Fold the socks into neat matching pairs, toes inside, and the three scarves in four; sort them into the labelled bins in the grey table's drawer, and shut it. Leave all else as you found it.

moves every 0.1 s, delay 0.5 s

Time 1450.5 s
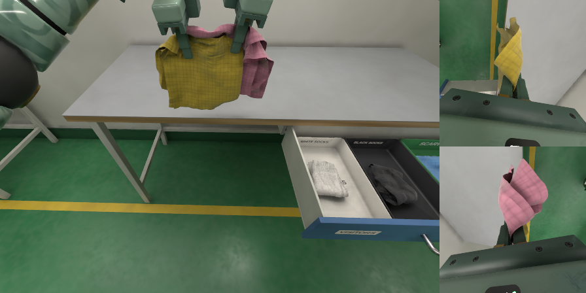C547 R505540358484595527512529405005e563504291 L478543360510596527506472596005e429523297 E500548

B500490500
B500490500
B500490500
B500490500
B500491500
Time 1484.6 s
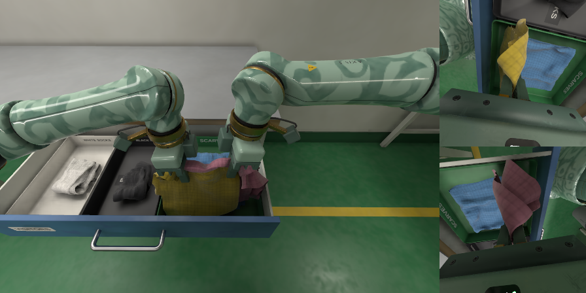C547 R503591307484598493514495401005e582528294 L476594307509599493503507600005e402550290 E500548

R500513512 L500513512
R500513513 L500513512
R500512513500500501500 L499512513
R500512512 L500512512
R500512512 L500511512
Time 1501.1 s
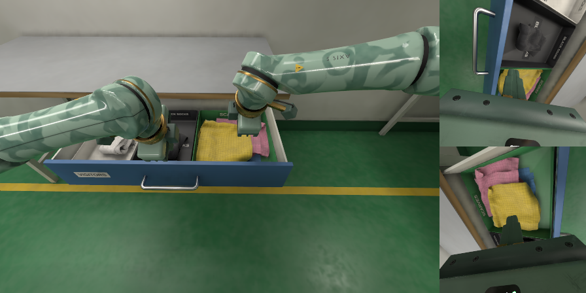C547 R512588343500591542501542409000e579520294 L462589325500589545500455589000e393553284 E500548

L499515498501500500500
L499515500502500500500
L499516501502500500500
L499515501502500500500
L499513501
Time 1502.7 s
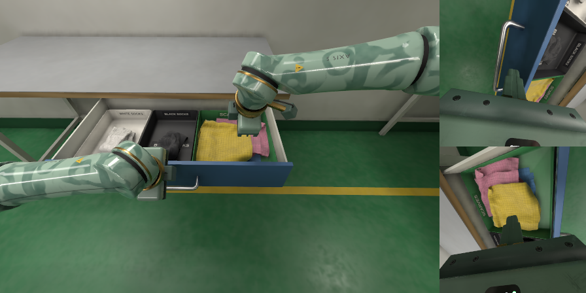C547 R512588343500591542501542409000e579520294 L460606316500587550500450587000e389565277 E500548

L500500514
L500500516503499500500
L500500517503499500500
L499500517503500501500
L499500518503500500500
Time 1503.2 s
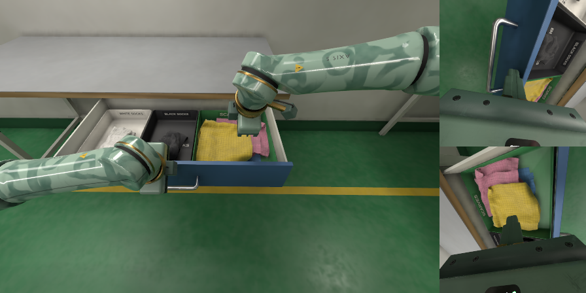C547 R512588343500591543501543409000e579520294 L460607321500586551500449586000e390565278 E500548

L499500519503499500500
L499500519504499500500
L499500520504499500500
L499500520504499500500
L499500521504500501500
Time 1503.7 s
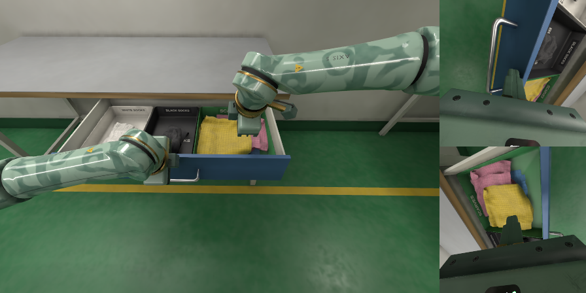C547 R512588343500591542501542409000e579520294 L460607328500584554500446584000e391566278 E500548

L499499521504500501500
L499499522504499500500
L499499522504499500500
L499499522504499500500
L499499522504499500500
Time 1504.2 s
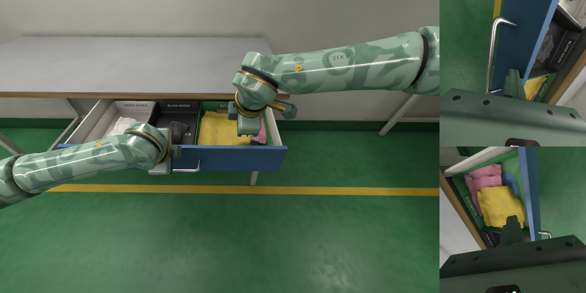C547 R512588343500591542501542409000e579520294 L460607337500581559500441581000e393567279 E500548

L498499523504499500500
L498499523504499501500
L498499522504499501500
L498499522504499500500
L498499522504499500500
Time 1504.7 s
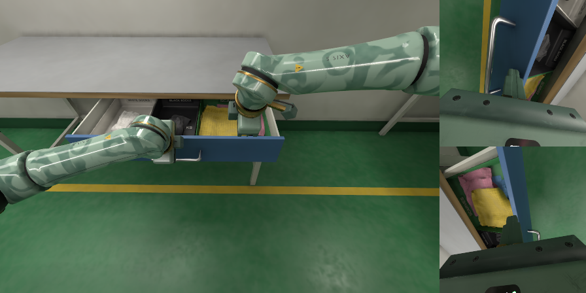C547 R512588343500591542501542409000e579520294 L460607348500577563500437577000e396567281 E500548

L498499522504499500500
L498499522504499500500
L498499522504499501500
L497499521504499501500
L497499521504499500500
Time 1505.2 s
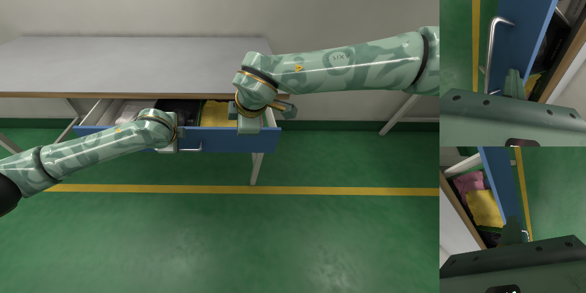C547 R512588343500591542501542409000e578520294 L460607359500574568500432574000e399567283 E500548

L497499521504499500500
L497498520504499500500
L497498520504499501500
L497498519504499501500
L497498519
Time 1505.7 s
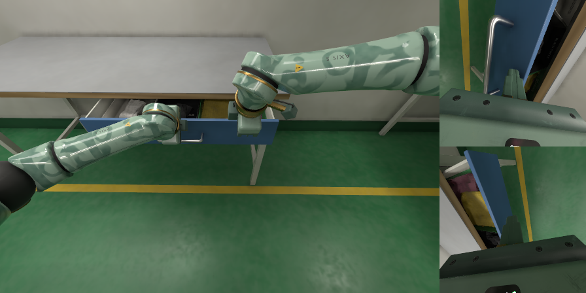C547 R512588343500591542501542409000e578520294 L460607369500569572500428569000e404567286 E500548

L497498518503499500500
L497498517504499500500
L497498516
L497498515503499500500
L496498515503499500500
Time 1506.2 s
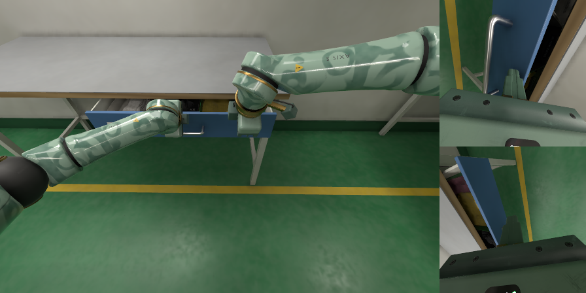C547 R512588343500591542501542409000e578520294 L460607379500565576500424565000e408567288 E500548

L496498514503498501500
L496498513503498501500
L497498511
L496498510502499500500
L496498510
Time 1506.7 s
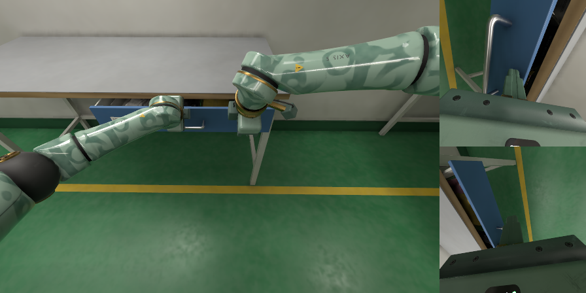C547 R512588343500591542501542409000e578520294 L460607387501562578500422562000e413567290 E500548

L496498509502499500500
hold
hold
hold
L496498504
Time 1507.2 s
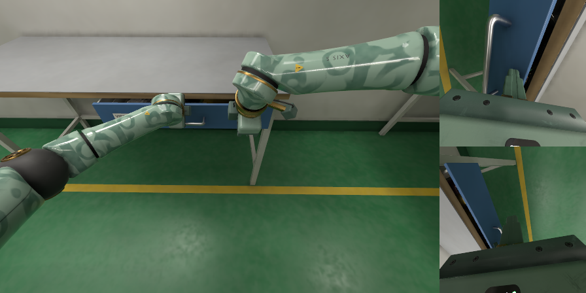C547 R512588343500591542501542409000e578520294 L460607392501560580500420560000e416566291 E500548

L497498505
L497498507
L497499507
L497499507
L498499507
L498499507
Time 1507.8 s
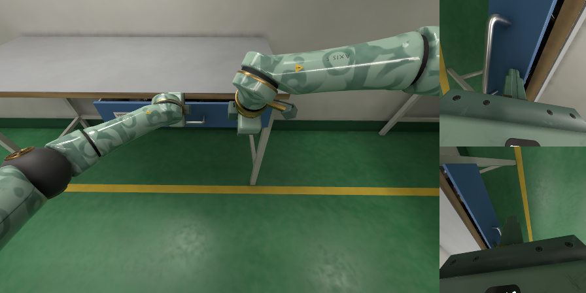C547 R512588343500591542501542409000e578520294 L460607393501559580500420559000e417566291 E500548

L498499507
L499499507
L499499507
L499499506
L499499505
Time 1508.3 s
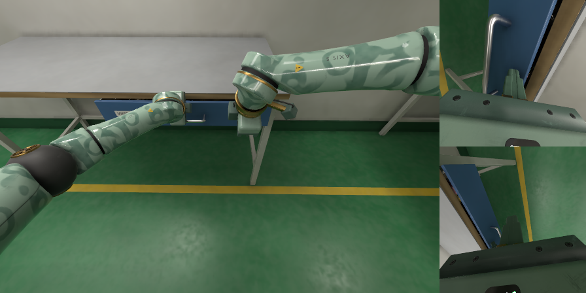C547 R512588343500591542501542409000e578520294 L460607396501559581500419559000e420565292 E500548

L499499505
L499499505
L499499504
L499499504
L499499505
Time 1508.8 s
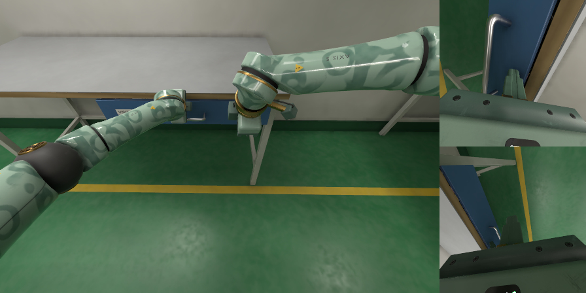C547 R512588343500591542501542409000e579520294 L461607398500559581500419559000e423564293 E500548

hold
L499499504
L499499504
L499499505
L499499505
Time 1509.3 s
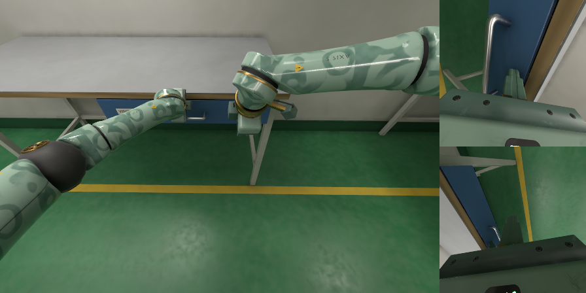C547 R512588343500591542501542409000e579520294 L460607399500559581500419559000e424564294 E500548

L499499504
L500500500500500500500
hold
hold
L500499501501499500500
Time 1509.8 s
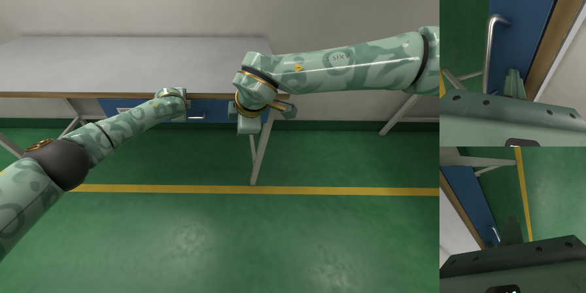C547 R512588343500591542501542409000e579520294 L460607401500559581500419559000e426564294 E500548

hold
hold
L499498499
R501499499 L499497492
R503498499500500500510 L499496484499500500500
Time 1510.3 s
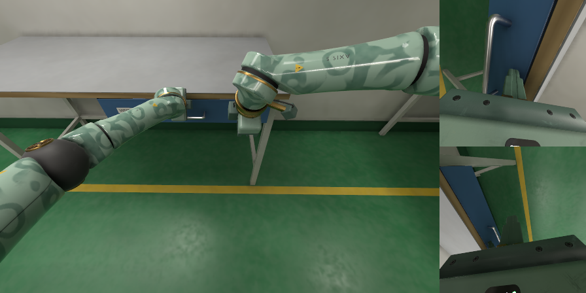C547 R512588343500591542501542409000e579520294 L460607400500559581500419559000e425564294 E500548

R505497498500500500508 L498494479
R506497498500500500507 L498493476499499501510
R508496498 L497492474498499500506
R510496498500501500509 L496492472496500500513
R514495498 L494489471495500500500
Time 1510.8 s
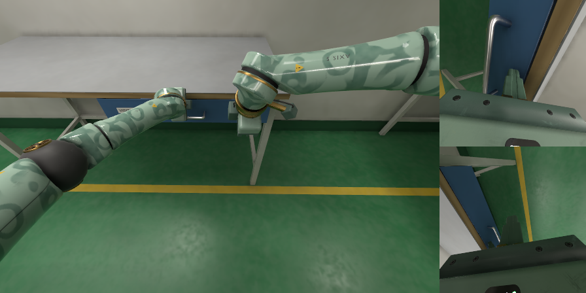C547 R513588343500591542501542409000e579520294 L460606398500559581500419559000e421565292 E500548

R518493497501500500509 L492486470494500500514
R522492497 L489484470493500500500e476490493
R524492497501500500509 L486483470492500500511
R526491497 L484481469492500500500
R528491497501500500509 L484480469492500500510
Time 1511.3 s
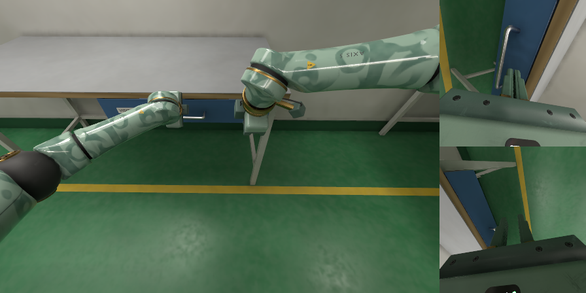C547 R517586342500591542500542409022e584519292 L459603384499563578500422563013e408566288 E500548

R528491497 L483480470492500500500
R526492497501500499508 L483481471492500500509
R525492496e518494485 L482482472492500500500
R525491496501500500507 L482482473493500500508
R524492496 L482482474494500500500
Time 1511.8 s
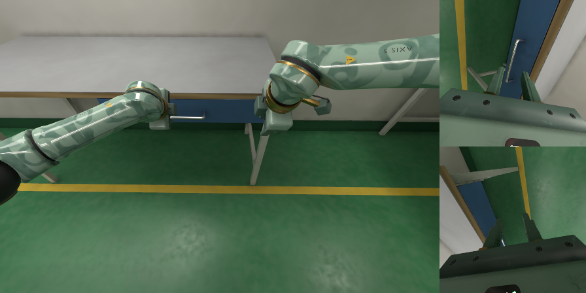C547 R530582341499590544500544410048e597517285 L452594368499572569499431572044e395561283 E500548

R523493496501500500507 L482483475494500500507
R522493497 L481484477494500500500
R521493497501500500505 L482484479494500500506
R520494496 L483485481494500500500
R518494496501500499504 L484486482495500500505
